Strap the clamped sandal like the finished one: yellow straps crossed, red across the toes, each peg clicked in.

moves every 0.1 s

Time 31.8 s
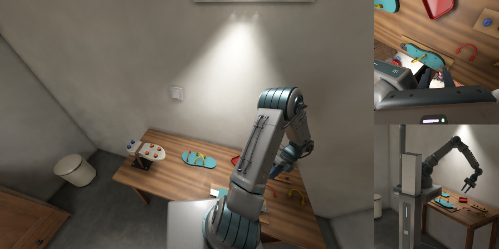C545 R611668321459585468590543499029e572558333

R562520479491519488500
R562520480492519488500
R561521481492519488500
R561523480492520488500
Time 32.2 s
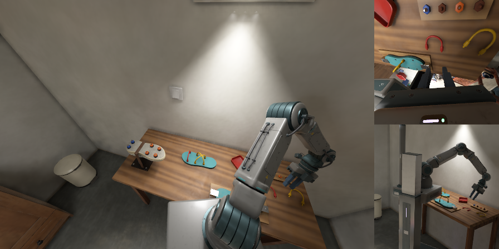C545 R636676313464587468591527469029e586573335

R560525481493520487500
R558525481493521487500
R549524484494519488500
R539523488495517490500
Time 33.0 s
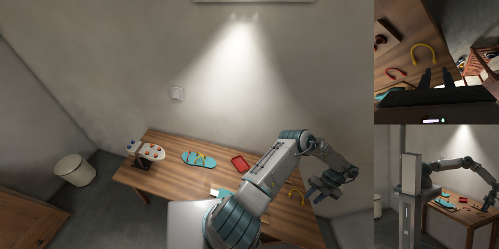C545 R667692302471590468574500433029e606599328

hold
hold
hold
R500502501498500502500
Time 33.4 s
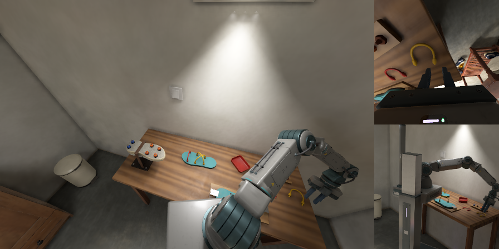C545 R667692302472591468575500433029e606599328

R500505501495501505500
R499509502492502508500
R498513501490502509500
R497516501490502509500
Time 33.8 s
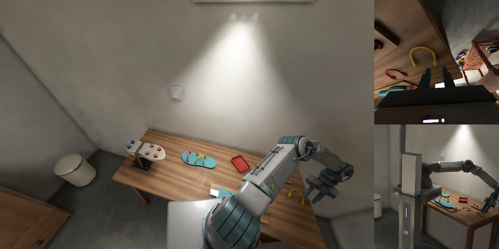C545 R667695303463584460573500432029e609608327

R496518500491501508500
R496518499495501505500
R495516498497501503500
R496511497
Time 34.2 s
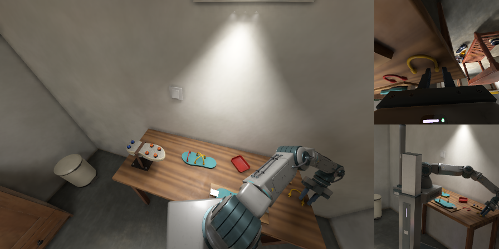C545 R665702302456577454572500431029e612620323

R498507498
R499503499
hold
hold
R499501500500500500472
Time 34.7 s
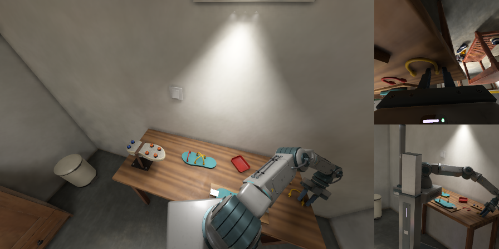C545 R665704302455577454572500430028e612621323

hold
hold
hold
R500499499
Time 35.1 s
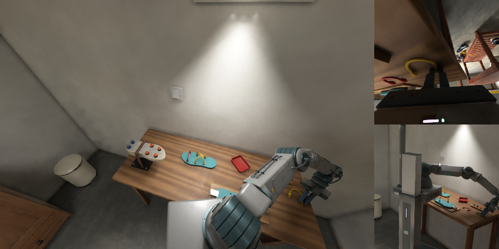C545 R664704302455576454572500430011e612621323

R498488499
R495474500501498501500
R485459501506491506500
R474454500510484512500
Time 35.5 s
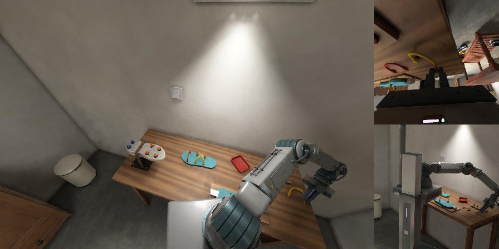C545 R660693302455577454577507436011e609612327

R464456501515477517500
R459461501517474521500
R456468501519472522500
R455473500520472522500
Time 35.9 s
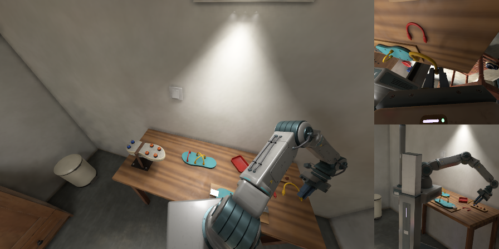C545 R644678302451575456587541473011e600590332

R454477501520472522500
R453479501521473522500
R453483501521473522500
R453484501522473522500
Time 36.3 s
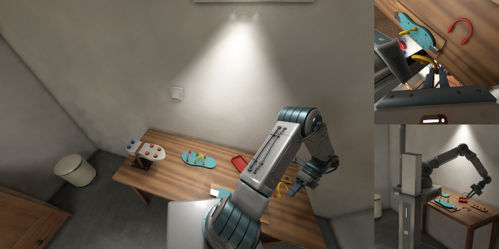C545 R625671303446573457572566521011e592572329

R453487502523473522500
R453488502523473521500
R453490501523474521500
R452491502524474521500
